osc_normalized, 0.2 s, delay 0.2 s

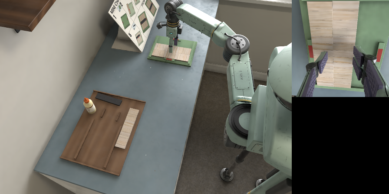R 612 -511 47, 0 8 -100, 2 -100 -8, 54. Base. Camera 383 414 1031, 23 -49 -84, -95 -30 -8

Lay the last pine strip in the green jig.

[0.046, 0.273, 0.013, -0.016, -0.019, 0.212, 0.06, 0.000, 0.000, 0.000]
